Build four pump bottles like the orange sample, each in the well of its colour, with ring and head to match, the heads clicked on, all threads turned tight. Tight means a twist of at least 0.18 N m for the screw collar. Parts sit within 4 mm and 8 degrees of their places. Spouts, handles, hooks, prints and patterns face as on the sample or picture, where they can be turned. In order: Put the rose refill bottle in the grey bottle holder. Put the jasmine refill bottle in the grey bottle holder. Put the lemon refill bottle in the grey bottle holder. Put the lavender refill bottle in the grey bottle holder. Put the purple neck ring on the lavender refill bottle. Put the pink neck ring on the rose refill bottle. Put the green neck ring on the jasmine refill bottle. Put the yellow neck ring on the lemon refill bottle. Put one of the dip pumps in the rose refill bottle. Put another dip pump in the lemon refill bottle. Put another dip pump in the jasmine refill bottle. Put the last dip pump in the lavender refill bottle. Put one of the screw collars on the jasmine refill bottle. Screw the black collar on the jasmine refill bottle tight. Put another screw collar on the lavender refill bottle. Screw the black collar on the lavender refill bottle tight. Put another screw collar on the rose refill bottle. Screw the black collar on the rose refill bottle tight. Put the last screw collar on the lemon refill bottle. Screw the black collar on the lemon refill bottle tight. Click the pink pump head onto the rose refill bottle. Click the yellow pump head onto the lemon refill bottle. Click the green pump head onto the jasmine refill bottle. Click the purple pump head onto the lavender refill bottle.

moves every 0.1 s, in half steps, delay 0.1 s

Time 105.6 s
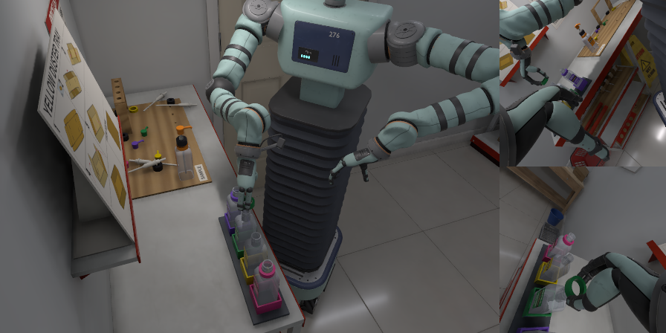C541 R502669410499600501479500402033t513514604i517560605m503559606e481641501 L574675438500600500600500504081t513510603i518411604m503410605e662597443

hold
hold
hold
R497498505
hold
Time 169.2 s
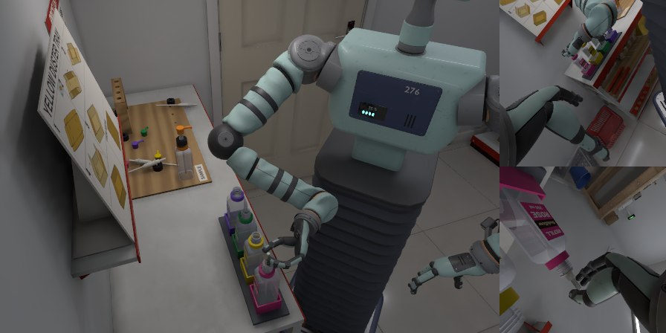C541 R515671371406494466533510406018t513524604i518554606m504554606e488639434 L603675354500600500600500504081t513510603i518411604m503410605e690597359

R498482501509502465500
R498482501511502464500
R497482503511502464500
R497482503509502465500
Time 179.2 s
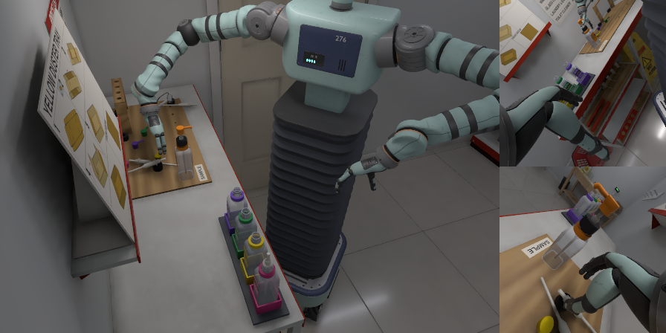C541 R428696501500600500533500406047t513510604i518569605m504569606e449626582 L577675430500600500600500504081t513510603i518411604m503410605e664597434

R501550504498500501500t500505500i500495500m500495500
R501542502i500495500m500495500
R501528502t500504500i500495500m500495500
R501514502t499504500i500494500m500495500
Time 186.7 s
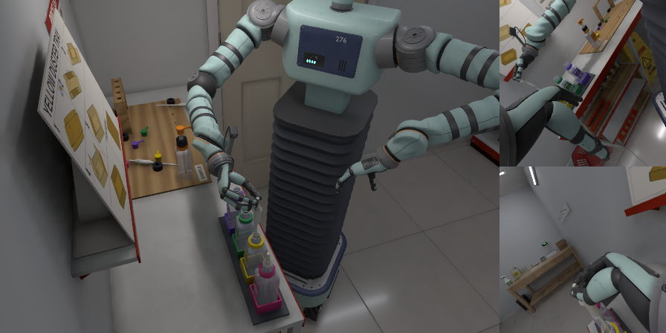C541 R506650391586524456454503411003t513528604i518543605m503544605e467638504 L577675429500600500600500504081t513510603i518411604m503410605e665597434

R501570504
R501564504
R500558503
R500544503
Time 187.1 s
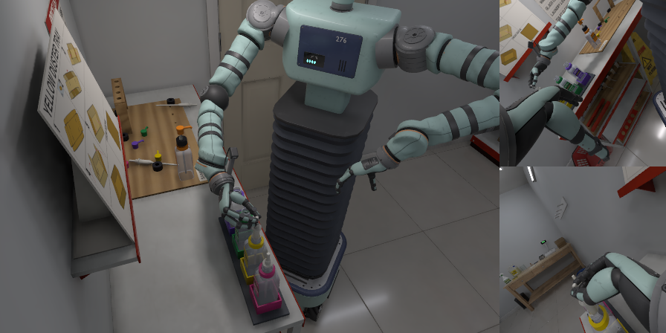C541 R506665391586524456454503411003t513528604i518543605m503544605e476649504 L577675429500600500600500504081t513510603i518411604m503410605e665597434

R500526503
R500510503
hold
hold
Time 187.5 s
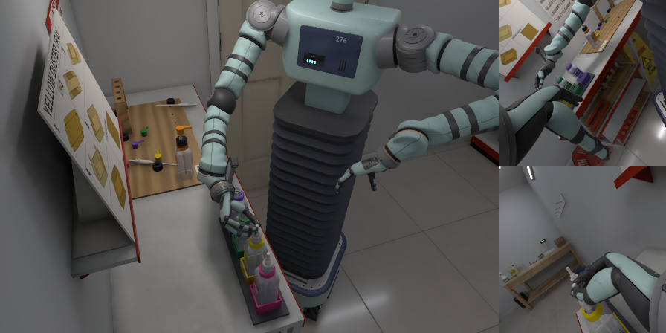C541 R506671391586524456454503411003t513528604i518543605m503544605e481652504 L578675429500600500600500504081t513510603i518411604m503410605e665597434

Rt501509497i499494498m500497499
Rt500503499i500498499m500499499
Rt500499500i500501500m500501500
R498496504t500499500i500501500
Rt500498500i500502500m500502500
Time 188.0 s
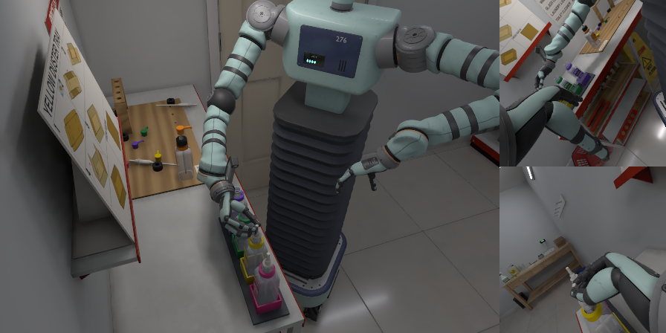C541 R506671391586524456454503411005t513527604i518544605m503545605e481652504 L578675429500600500600500504081t513510603i518411604m503410605e665597434

Rt500498500i500502500m500503500
R500496503t500495500i500507500m500507500
Rt500496500i500508500m500508500
Rt500498500m500506500
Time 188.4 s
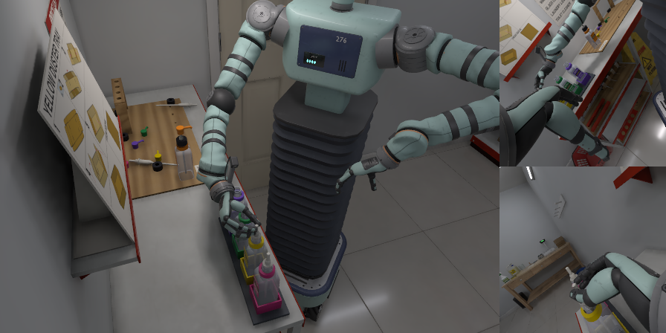C541 R506671391586524456454503411011t512525604i518547605m503548605e481652504 L577675429500600500600500504081t513510603i518411604m503410605e665597434

Rt500502500
hold
hold
R498482504501502502500t500495500i500506500m500506500
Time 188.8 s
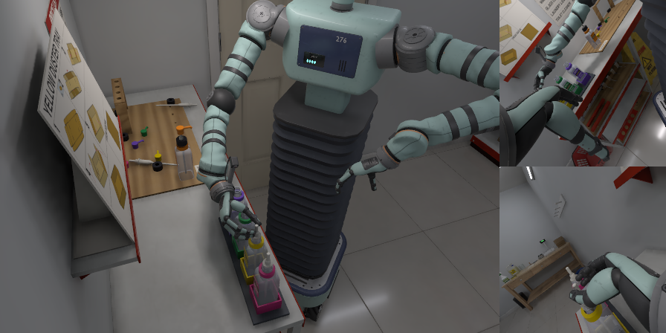C541 R506671391586524456454503411017t512524604i518554605m503554605e481652504 L578675429500600500600500504081t513510603i518411604m503410605e665597434

R497470505502504506500t500494500i500507500m500507500
R491470508506508510500m500506500
R482478513508512515500
R470484524509512516500
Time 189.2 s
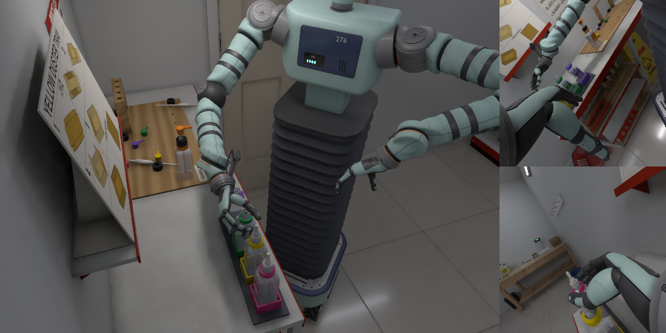C541 R505667391582531453449503414029t512519604i518560605m503560605e474647505 L578675429500600500600500504081t513510603i518411604m503410605e665597434

R458488531512514516500
R438490538513518521500
R419496547514520522500
R411502556516520521500
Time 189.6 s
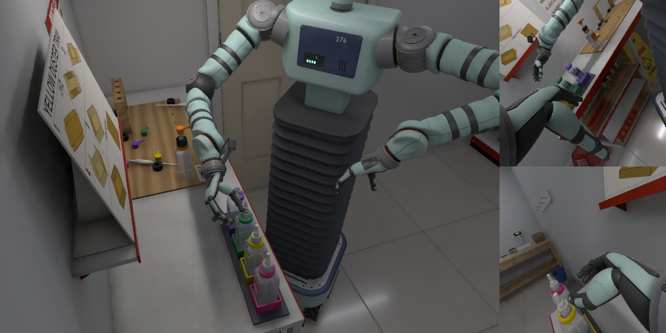C541 R493666398570547447439502421030t512519604i518561605m503561605e464644512 L577675429500600500600500504081t513510603i518411604m503410605e665597434

R410506558516518518500
R411510559514514517500
R412514561513514515500
R415514564513514512500
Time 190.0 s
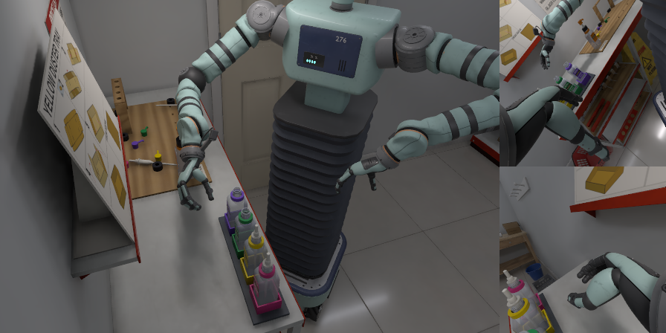C541 R472668411555562445428502430030t512519604i518561605m503561605e457644524 L577675429500600500600500504081t513510603i518411604m503410605e665597434

R416514565513512512500
R419516565513512512500
R420516567513512512500e475474551
R420516570513512512500e475470551
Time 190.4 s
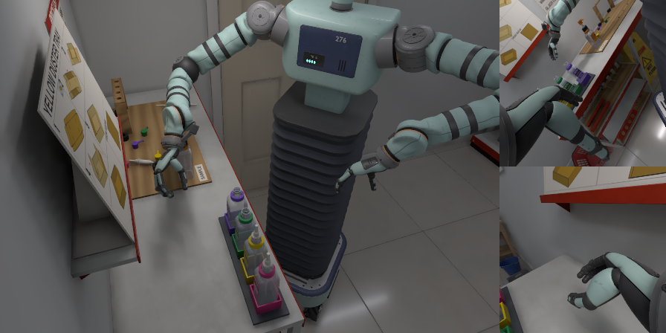C541 R453673425544572447422501438030t512519604i518561605m503561605e450641536 L577675430500600500600500504081t513510603i518411604m503410605e665597434

R424518571515512511500
R426520573514512509500
R427520574514512509500
R430520575515512511500
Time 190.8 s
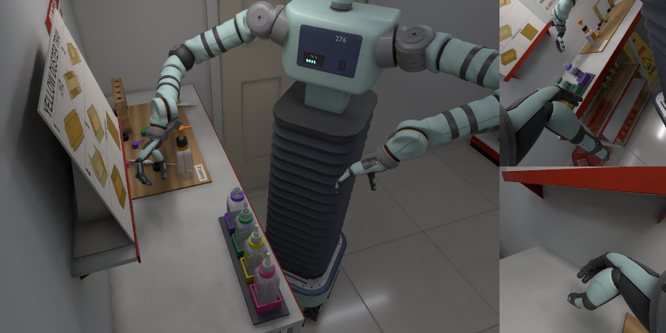C541 R436678442533581451416501446030t512519604i518561605m503561605e446635548 L577675430500600500600500504081t513510603i518411604m503410605e665597434

R431520579515512511500
R434522579516512510500
R435522578516514510500
R437522579516514510500
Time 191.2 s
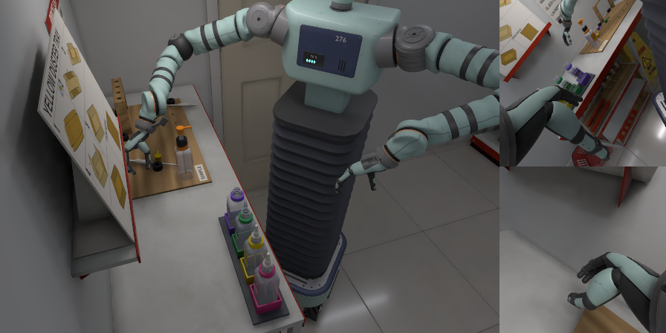C541 R420683459522588459411501454030t512519604i518561605m503561605e444630559 L577675430500600500600500504081t513510603i518411604m503410605e665597434

R439524582518514508500
R441524584518514508500
R443524584521514508500e498478523
R446526584524516509500e499482517
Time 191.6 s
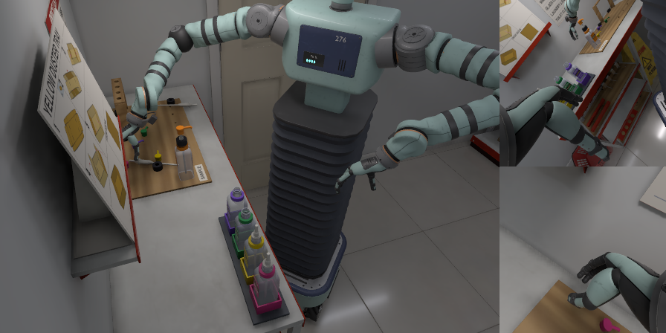C541 R406690478512594469407500464030t512519604i518561605m503561605e444625567 L577675430500600500600500504081t513510603i518411604m503410605e665597434

R449528584525520510500e501492513
R457528575526520509500
R465524560528520508500
R476520540527518506500
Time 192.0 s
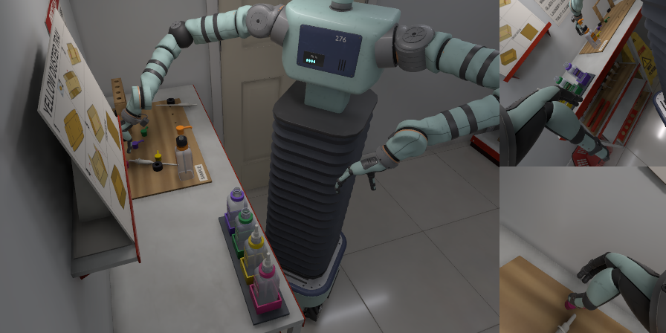C541 R394697496503599487403500477030t512519604i518561605m503561605e444623570 L577675430500600500600500504081t513510603i518411604m503410605e665597434

R490512519521514506500
R498506507514508504500
hold
hold
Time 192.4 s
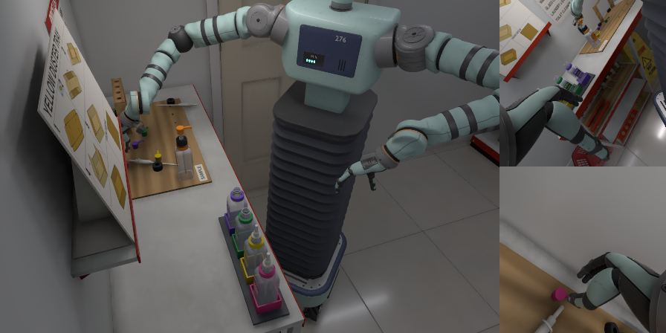C541 R392700500500600500401500486030t512519604i518561605m503561605e444625566 L577675429500600500600500504081t513510603i518411604m503410605e665597434

hold
hold
hold
R504498499
hold
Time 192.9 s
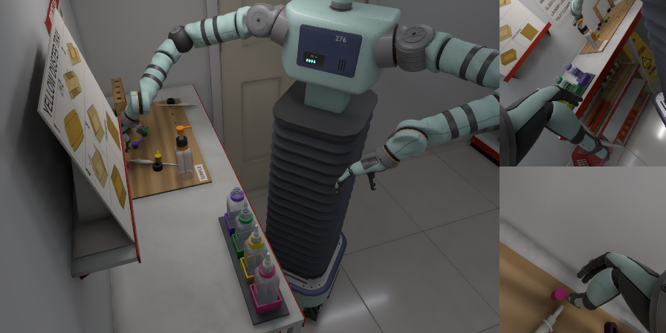C541 R392700500500600500401500486030t512519604i518561605m503561605e444626566 L577675430500600500600500504081t513510603i518411604m503410605e665597434

hold
R503496500
hold
hold
Re507524502
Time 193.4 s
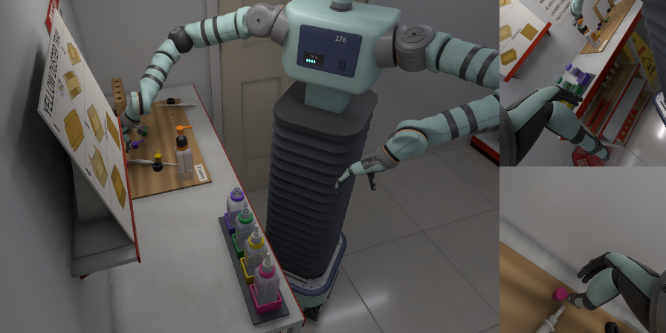C541 R392700500500600500401500486030t512519604i518561605m503561605e444626566 L577675430500600500600500504081t513510603i518411604m503410605e665597434

R503496500e518546508
Re524554509
Re527558506
R501498502e530562501
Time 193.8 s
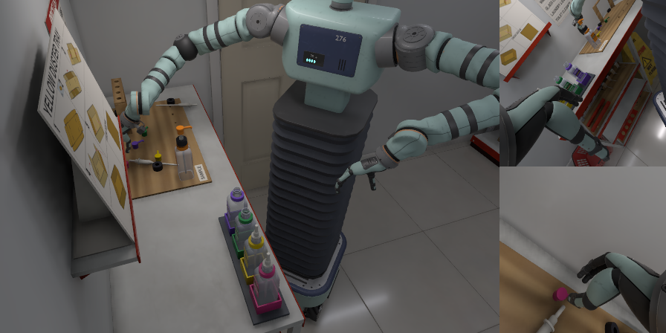C541 R392699500500600500401500486030t512519604i518561605m503561605e447633567 L577675430500600500600500504081t513510603i518411604m503410605e665596434

Re534562497
Re536560490
Re526540490
R501498502
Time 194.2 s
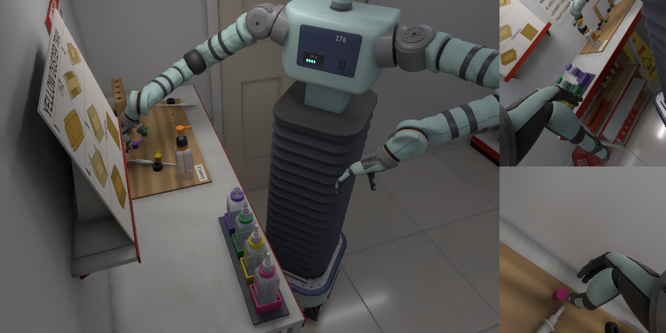C541 R392700500500600500401500486030t512519604i518561605m503561605e454647567 L577675430500600500600500504081t513510603i518411604m503410605e665597434

hold
hold
R503518503500502500500
R504538502
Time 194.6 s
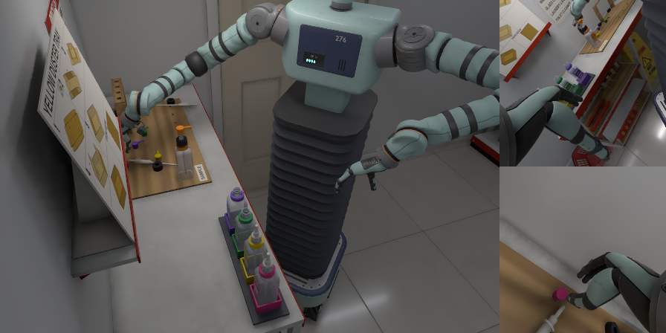C541 R392700500500600500401500486030t512519604i518561605m503561605e456649566 L577675430500600500600500504081t513510603i518411604m503410605e665597434

R506548500498502501500
R504550502
R501540502
R501526502
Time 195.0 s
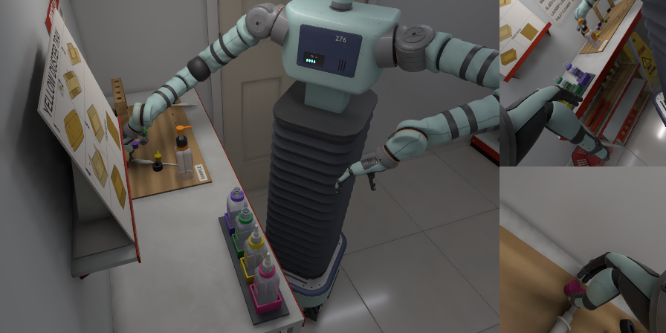C541 R393712500500600500401500488030t512519604i518561605m503561605e458652564 L577675430500600500600500504081t513510603i518411604m503410605e665597434

R503514503
hold
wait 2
Rt500505500i500495500m500495500
hold
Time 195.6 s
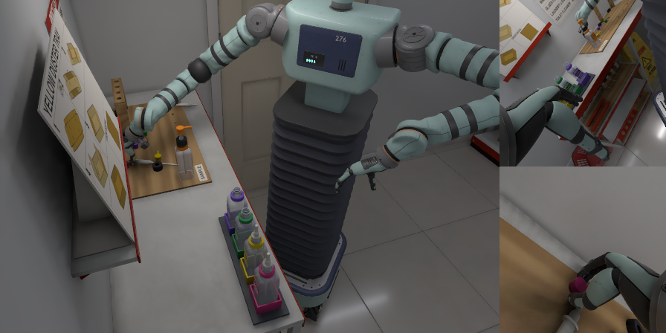C541 R393715500500600500401500488030t512519604i518561605m503561605e459653563 L577675430500600500600500504081t513510603i518411604m503410605e665596434

Ri500494500m500495500
Rt500504500i500494500m500495500
Rt500499500i500499500m500495500
Rm500495500
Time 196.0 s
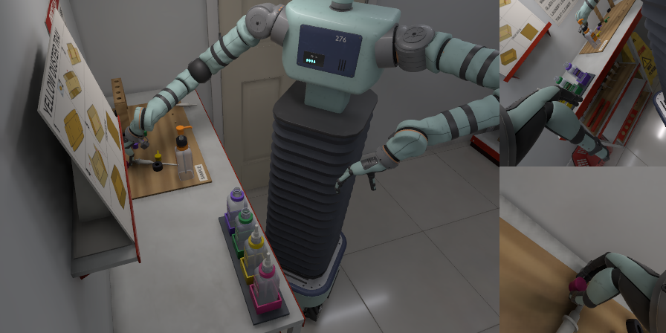C541 R393715500500600500401500488021t512522604i518556606m503555605e459653563 L577675430500600500600500504081t513510603i518411604m503410605e665597434

R503496500t500501500i500497500m500499500
Rt501507499i500494499m500500499
R501494502t501511498i500492498m500499499
Rt501509498i500495498
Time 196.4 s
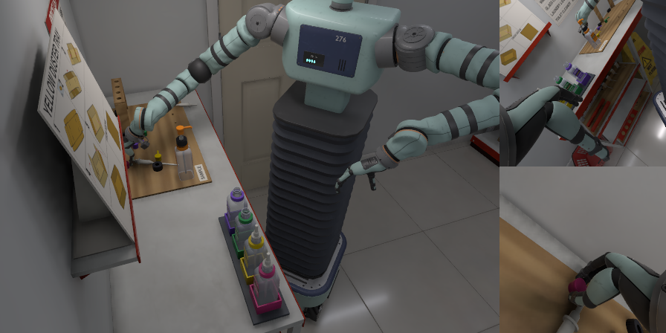C541 R393714500500600500401500488020t512521605i518554606m503553606e459653562 L577675430500600500600500504081t513510603i518411604m503410605e665597434

Ri499495498
hold
Ri499494498
hold
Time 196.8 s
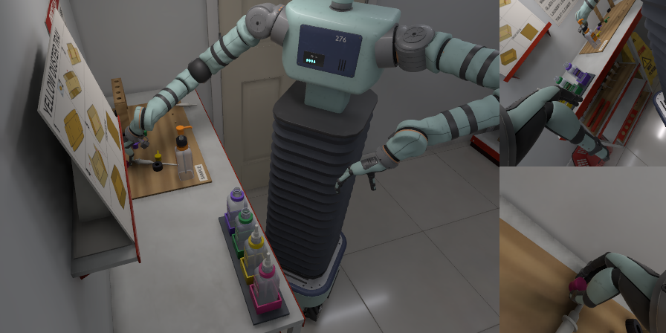C541 R393714500500600500401500488018t513523604i518554605m503553605e459653563 L577675430500600500600500504081t513510603i518411604m503410605e665597434

hold
R501476502
R504456502500498500500
R512454511
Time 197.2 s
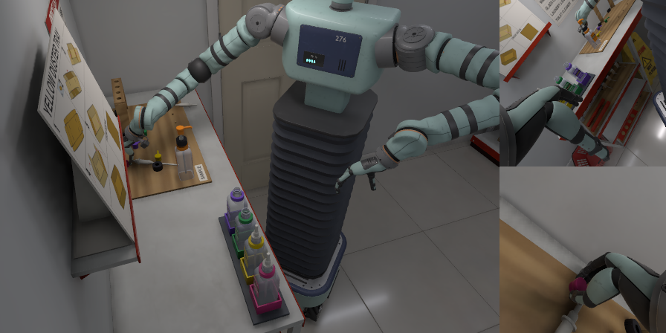C541 R393712500500600500401500488018t512523604i517554605m503553605e458653563 L577675430500600500600500504081t513510603i518411604m503410605e665597434

R518460521500498500500
R529476530500490500500t500508498m500498499
R532488536500482500500t501510498i500493499m500497499
R528496529502472499500t501511497i500492498
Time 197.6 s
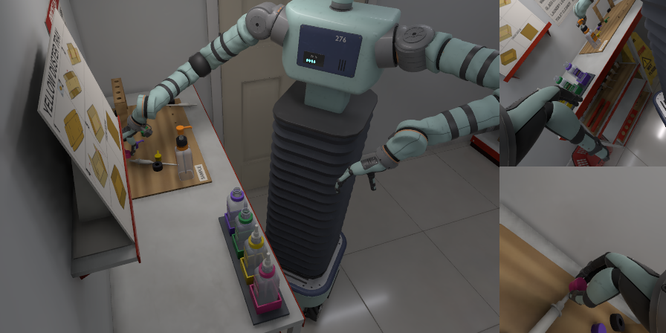C541 R397705504499600500401499483018t512523604i517554605m503553605e459651572 L577675430500600500600500504081t513510603i518411604m503410605e665596434

R521496521502466499500
R517498517499466498500i500491497m501496498
R513498515499464498500m501496499e492464536
R512496514500464500500e489462530
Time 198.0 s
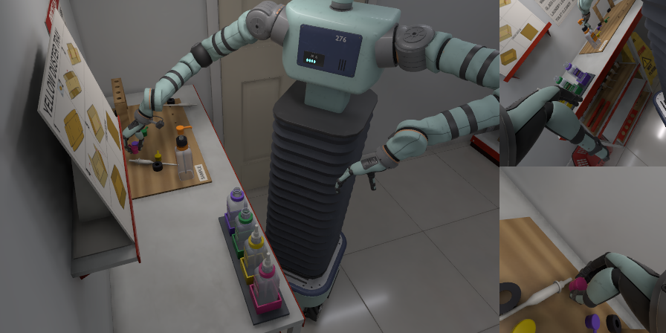C541 R402704509500600500408500461016t512524604i518553606m503553605e459646582 L577675430500600500600500504081t513510603i518411604m503410605e664597434

R512496514500464500500
R512496514500464500500
R512498514499464498500
R511498512499464498500
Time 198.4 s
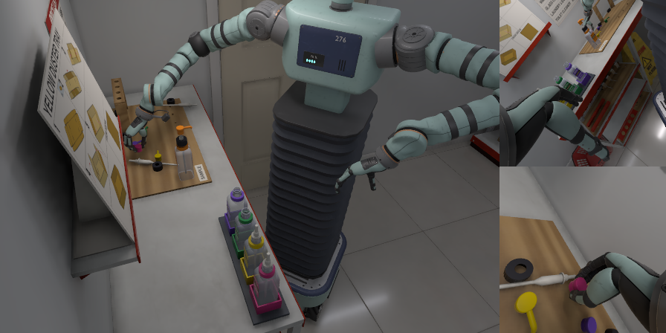C541 R404704512499600500423500436016t512524604i519553605m504552605e457638588 L577675430500600500600500504081t513510603i518411604m503410605e665597434

R511496509500464500500
R512496511500464500500
R511496512500466500500
R509496511500466500500
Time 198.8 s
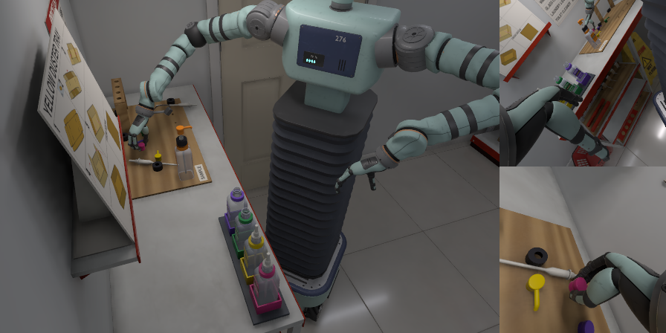C541 R406705514500600500443500418016t512524604i519553605m504552605e454629590 L577675430500600500600500504081t513510603i518411604m503410605e665597434

R509496511502464499500
R509496511502464499500
R511496509500464500500
R511496509500462500500
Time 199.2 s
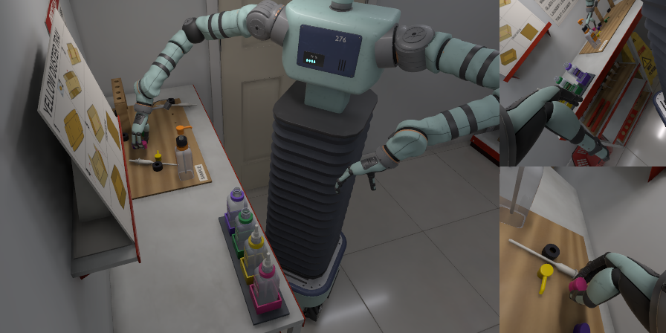C541 R408704516500600500467500406016t512524604i519553605m504552605e453627590 L577675430500600500600500504081t513510603i518411604m503410605e665597434

R511498509500462500500
R511496509500464500500
R511496509500464500500
R511496509500464500500
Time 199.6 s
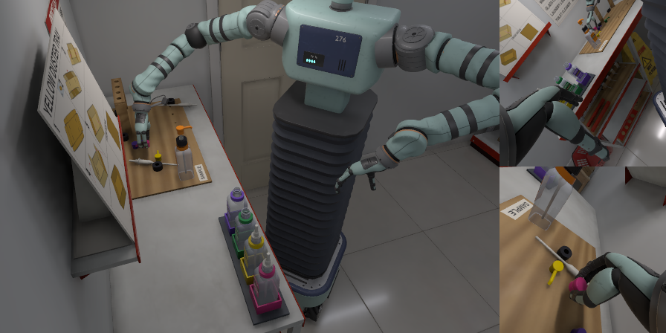C541 R410704518500600500495500400016t512524604i519553605m504552605e455632589 L577675430500600500600500504081t513510603i518411604m503410605e665597434

R511496509500464500500
R511496509500464500500t502511498
R509496511500464500500
R509496511500466500500
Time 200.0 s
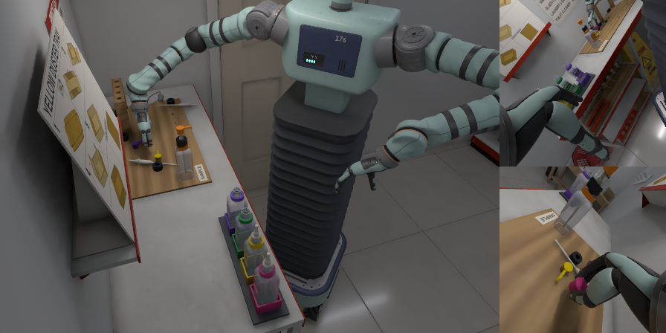C541 R412704520500600500523500403016t512524604i519553605m504552605e455635587 L577675430500600500600500504081t513510603i518411604m503410605e665597434

R511496509500466500500
R512498511500464500500
R512498511500464500500
R513496512502464499500
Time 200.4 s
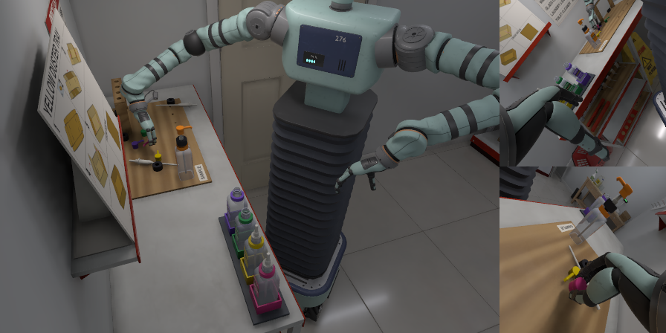C541 R414704522500600499549499413017t513523605i519553605m504552605e454636583 L577675430500600500600500504081t513510603i518411604m503410605e665597434

R512496514502464499500
R512496514501464502500
R515496514501466502500
R517496517500466500500
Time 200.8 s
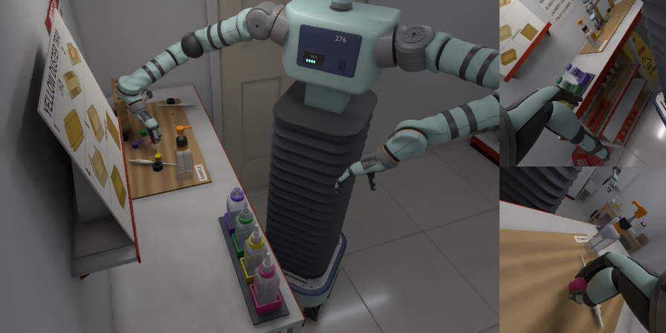C541 R416704525500600500571500430017t513523605i519553605m504552605e452636579 L577675430500600500600500504081t513510603i518411604m503410605e665597434

R521496521500466500500t503512497i499492498
R527502527500470500500
R530510532500478500500
R525520526
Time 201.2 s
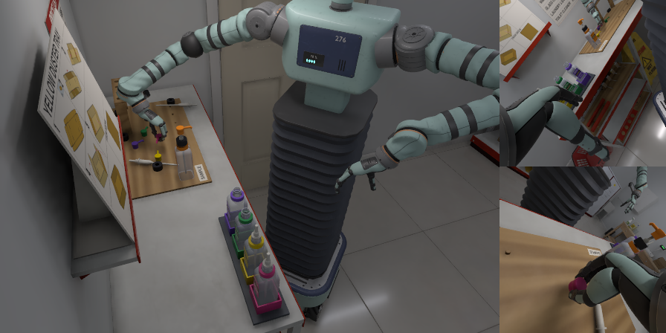C541 R421705529500600500586500450017t514524605i519553606m504552605e452636580 L577675430500600500600500504081t513510603i518411604m503410605e665597434

R516530515502498499500
R508528506
R503518503t500511497
R501514502
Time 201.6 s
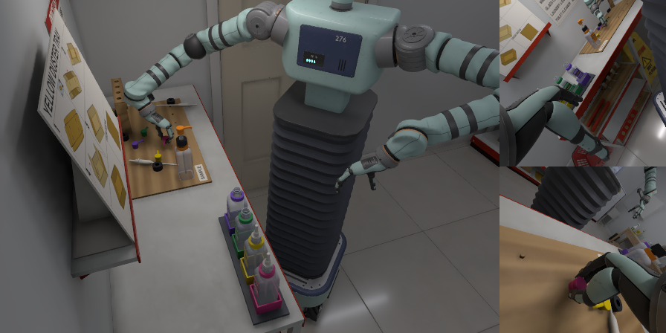C541 R424711533501600500589500454017t514524605i519553606m504552605e454639581 L577675430500600500600500504081t513510603i518411604m503410605e665597434

R503512500
R503506500
hold
hold
